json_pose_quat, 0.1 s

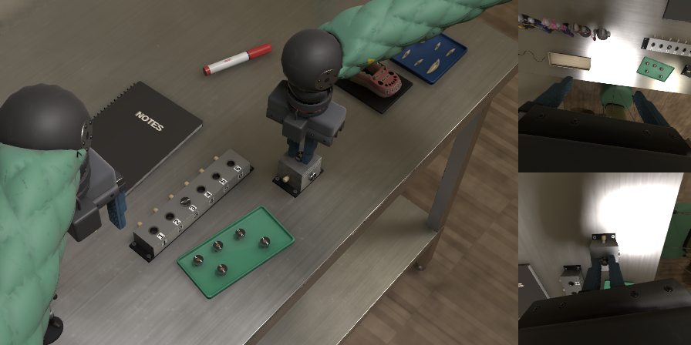R 686 -91 66, 0 0 -100, -97 -26 0, 14. L 646 345 306, 0 0 -100, 0 -100 0, 110. Camera 152 577 1147, 41 -44 -80, -70 -72 4
{"right": {"position": [0.686, -0.091, 0.066], "rotation": [0.002, -0.793, 0.610, 0.001], "gripper": 0.014}, "left": {"position": [0.646, 0.345, 0.306], "rotation": [0.000, 1.000, 0.000, -0.001], "gripper": 0.110}}

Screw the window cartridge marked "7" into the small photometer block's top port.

{"right": {"rotation": [0.000, -0.632, 0.775, 0.002], "gripper": 0.000}, "left": {"rotation": [0.001, 1.000, 0.000, -0.001]}}
